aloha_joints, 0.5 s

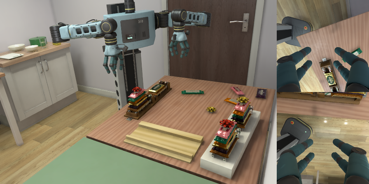R joints 103 68 -93 117 -81 95 -79, 418 -272 170, 0 1 -100, 61 -79 -1, 44, tips 19 -30 131, 19 31 132, -19 29 131, -19 -29 131. L joints 85 46 -74 118 -87 102 86, 403 139 170, 0 0 -100, 97 24 0, 53, tips 18 34 131, 19 -35 131, -19 -35 131, -19 34 131. Torso joints 642. Base. Camera 1515 -621 544, -84 36 -41, 43 90 -8
[1.491, 0.804, -1.288, 2.057, -1.517, 1.789, 1.497, 0.47, 0.018, 0.034, 0.131, 0.019, -0.035, 0.131, -0.019, -0.035, 0.131, -0.019, 0.034, 0.131, 1.800, 1.189, -1.630, 2.034, -1.422, 1.667, -1.380, 0.40, 0.019, -0.030, 0.131, 0.019, 0.031, 0.132, -0.019, 0.029, 0.131, -0.019, -0.029, 0.131, 0.642, 0.000, 0.000, 0.000]

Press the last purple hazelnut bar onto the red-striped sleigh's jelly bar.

[1.491, 0.798, -1.290, 2.050, -1.519, 1.789, 1.495, 0.48, 0.019, 0.034, 0.131, 0.019, -0.035, 0.131, -0.019, -0.035, 0.131, -0.019, 0.035, 0.131, 1.798, 1.187, -1.632, 2.027, -1.424, 1.666, -1.385, 0.39, 0.019, -0.030, 0.131, 0.019, 0.030, 0.131, -0.019, 0.030, 0.131, -0.019, -0.029, 0.131, 0.642, -0.047, 0.107, -0.256]
